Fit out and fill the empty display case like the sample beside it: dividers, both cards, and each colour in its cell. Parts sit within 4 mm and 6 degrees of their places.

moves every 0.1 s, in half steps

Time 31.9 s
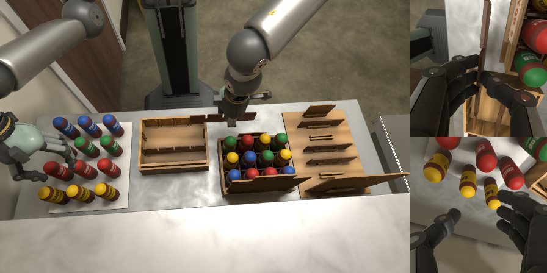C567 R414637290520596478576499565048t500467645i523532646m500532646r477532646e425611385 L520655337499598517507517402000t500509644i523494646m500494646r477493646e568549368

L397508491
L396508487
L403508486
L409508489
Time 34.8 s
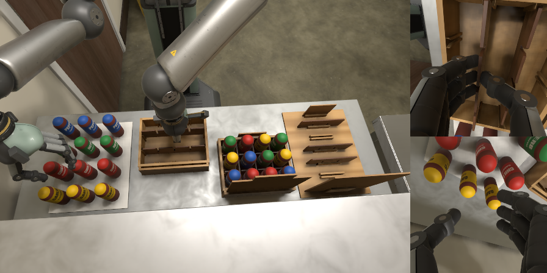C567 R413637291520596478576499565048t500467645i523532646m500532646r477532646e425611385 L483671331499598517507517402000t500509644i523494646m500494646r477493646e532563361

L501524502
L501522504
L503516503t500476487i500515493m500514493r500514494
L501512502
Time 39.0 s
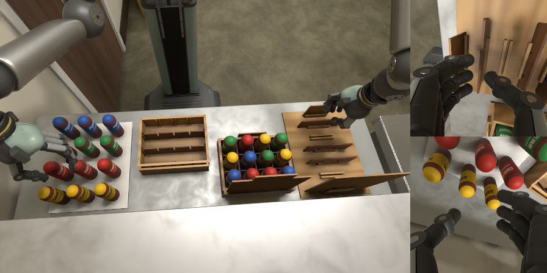C567 R414637291519596478576499565048t500467645i523532646m500532646r477532646e425611385 L609662342498598520507520402014t500517644i523485647m500485647r477485646e594550389

L518512506e489518491
L505506503
hold
hold
hold
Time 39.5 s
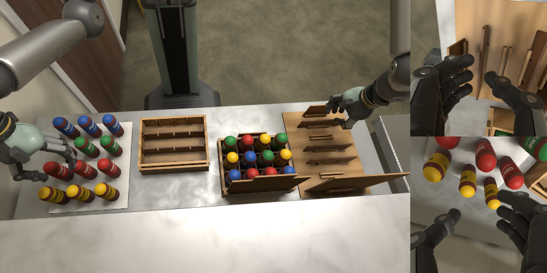C567 R414637291520596478576499565048t500467645i523532646m500532646r477532646e425611385 L610664342498598520507520402014t500517644i523485647m500485647r477485646e594552388

hold
hold
L494496502
hold
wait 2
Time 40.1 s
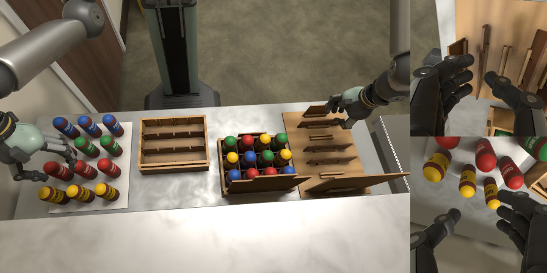C567 R414637291520596478576499565048t500467645i523532646m500532646r477532646e425611385 L610663342499598520507520402014t500517644i523485647m500485647r477485646e594552389

L495514510
L495532515
L495540512
L497540505497500500500
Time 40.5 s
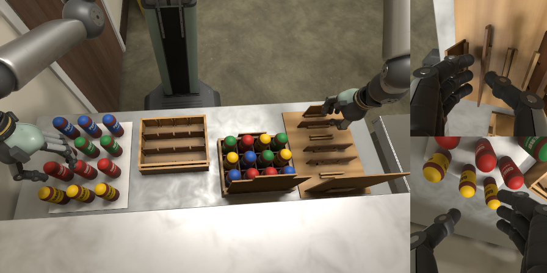C567 R414637291519596478576499565048t500467645i523532646m500532646r477532646e425611385 L610669344498598520507520402014t500517644i523485647m500485647r477485646e593555388

L497534503
L497526503
L497512503
L498502504
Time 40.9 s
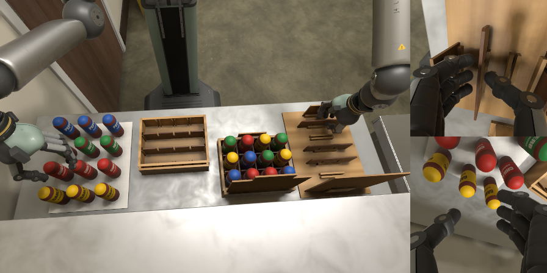C567 R414637291519596478576499565048t500467645i523532646m500532646r477532646e425611385 L609676344498598519507519402014t500517644i523485647m500485647r477485646e591559388

hold
hold
Li500502500m500502500r500501500
L497498503t500496500i500505500m500505500r500505500
Li500506500m500505500
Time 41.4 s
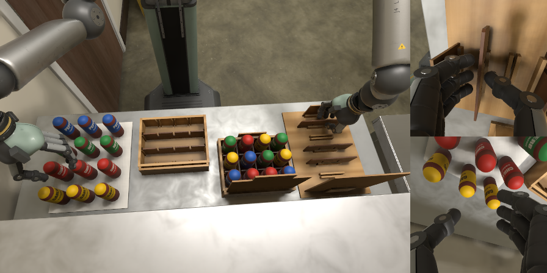C567 R414637291519596478576499565048t500467645i523532646m500532646r477532646e425611385 L610676344499598519507519402012t500516644i523487647m500487647r477487647e591559388

Li500506500m500505500r500505500
Lt500496501i500506500m500505500r500505500
Lt500496501i500506500m500505500r500505500
Lt500496500m500505500r500505500
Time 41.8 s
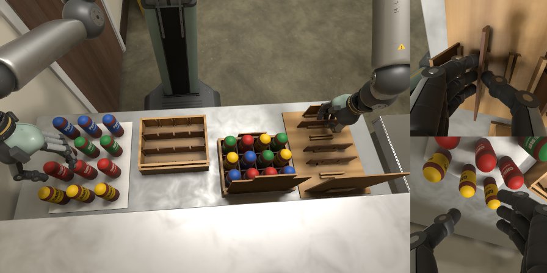C567 R414637291520596478576499565048t500467645i523532646m500532646r477532646e425611385 L610676344499598519507519402002t500512645i523493647m500492647r477492647e591559388

Lt500495498i500503498m500502499r500502499
Lt500486492i500508495m500507496r500507496
Lt500477486i500513493m500511494r500511494
Lt500475485i500514493m500513493r500513493
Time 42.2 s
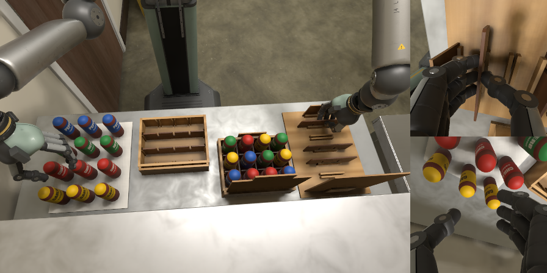C567 R414637291519596478576499565048t500467645i523532646m500532646r477532646e425611385 L610676344499598519507519402000t500510644i523494646m500494646r477494646e591559388

L497494503i500514493m500513494r500513494
L497480503
L497462503
L494452502
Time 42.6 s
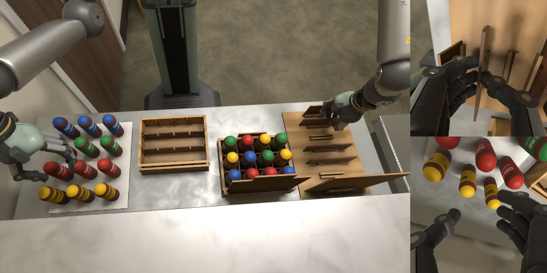C567 R414637291519596478576499565048t500467645i523532646m500532646r477532646e425611385 L609671344499598519507519402000t500510644i523494646m500494646r477494646e593557389

L487450503
L467452502
L446454502
L423458503
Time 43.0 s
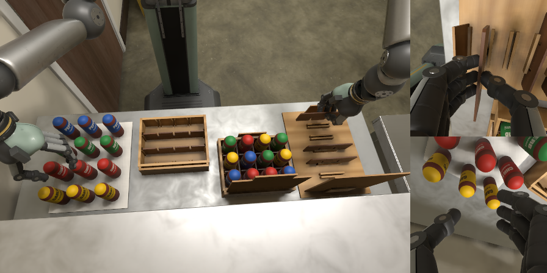C567 R414637291520596479576499565048t500467645i523532646m500532646r477532646e425611385 L601661344499598518507518402000t500510644i523494646m500494646r477494646e597550392

L406462502500494500500
L395468501500480500500
L394472503501466502500e492496488
L392478504501460502500e489500488
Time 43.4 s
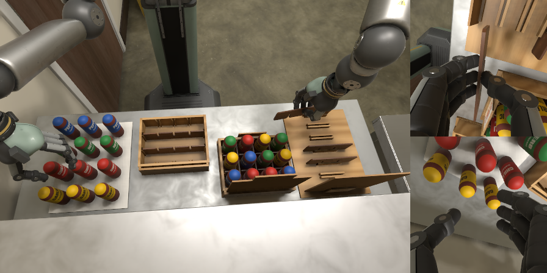C567 R414637291520596478576499565048t500467645i523532646m500532646r477532646e425611385 L579655344495598518524519405000t500510644i523494646m500494646r477494646e598547393

L390482505500458500500e488502486
L389488509500456500500
L386492509498456501500
L387498511498458501500
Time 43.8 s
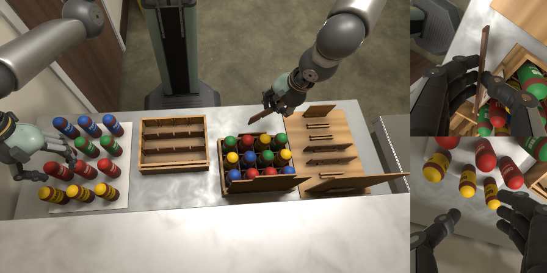C567 R414637291520596478576499565048t500467645i523532646m500532646r477532646e425611385 L555653345490598515553518417000t500510644i523494646m500494646r477494646e596548391

L390502511500458500500
L390506508501456502500
L391508502500458503500e463518463
L390506495498458501500e455522460
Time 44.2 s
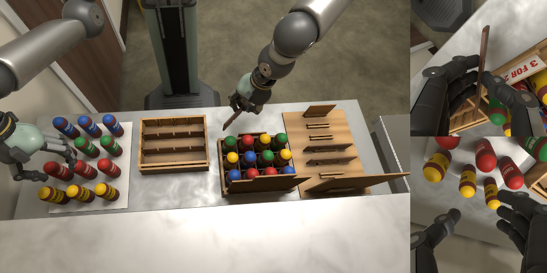C567 R414637291519596478576499565048t500467645i523532646m500532646r477532646e425611385 L531655345486598511576518438000t500510644i523494646m500494646r477494646e590553385

L390504490500458500500e448526458
L392506485500458500500e441526456
L391506481500458500500
L394504476500458500500
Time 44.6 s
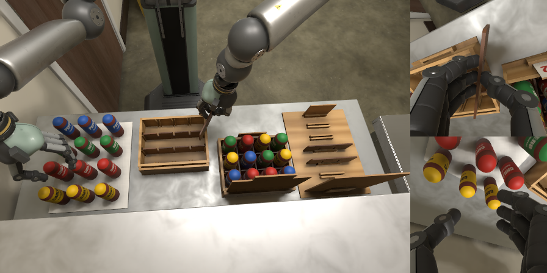C567 R414637291520596478576499565048t500467645i523532646m500532646r477532646e425611385 L507657340484598506592518464000t500509643i523494646m500494646r477493646e578559375

L394504473500458500500
L394504473500458500500t500478487m500514493r500515492
L396504471498458501500
L400504470497462500500
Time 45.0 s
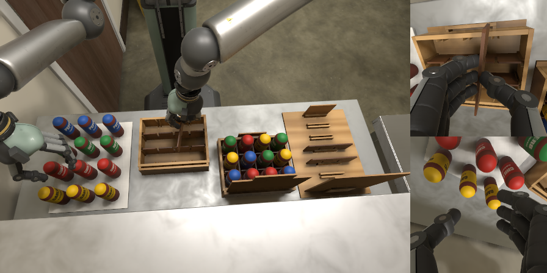C567 R414637290520596478576499565048t500467645i523532646m500532646r477532646e425611385 L485658333483598501598517495000t500509643i523494646m500494646r477494646e560564368

L407504472499466498500e410510475
L422504480500480500500
L439504484
L458506489
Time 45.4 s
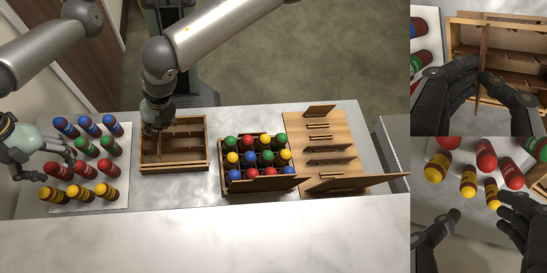C567 R413637291520596478576499565048t500467645i523532646m500532646r477532646e425611385 L468659328483599499598517506000t500509643i523494646m500494646r477494646e543566363

L475506493
L492504499
L500500503
hold
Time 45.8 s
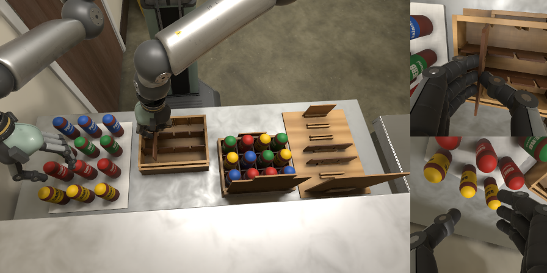C567 R413637291520596478576499565048t500467645i523532646m500532646r477532646e425611385 L466660327483599499598517506000t500509643i523494646m500494646r477494646e539567363

hold
L501498502
hold
L501494502493500501500
L501484504484498500500t500478488i500515493
